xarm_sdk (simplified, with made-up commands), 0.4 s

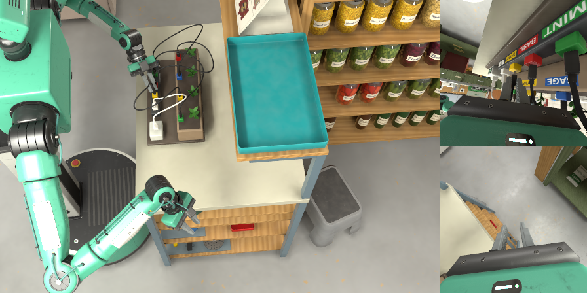R 484 -477 202, 38 -27 -89, -58 -82 1, 28. L 393 164 87, 28 -73 -63, 93 36 -1, 11. Base. Camera 512 -987 1649, 6 47 -88, 99 -15 -1
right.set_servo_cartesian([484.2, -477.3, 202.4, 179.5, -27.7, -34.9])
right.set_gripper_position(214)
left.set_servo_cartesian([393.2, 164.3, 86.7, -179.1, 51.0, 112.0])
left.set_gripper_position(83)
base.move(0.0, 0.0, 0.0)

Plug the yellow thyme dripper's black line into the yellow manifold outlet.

right.set_servo_cartesian([484.3, -477.2, 202.5, 179.5, -27.7, -34.9])
left.set_servo_cartesian([393.0, 163.8, 80.1, -179.0, 50.6, 112.1])
left.set_gripper_position(40)
base.move(0.0, 0.1, 0.0)
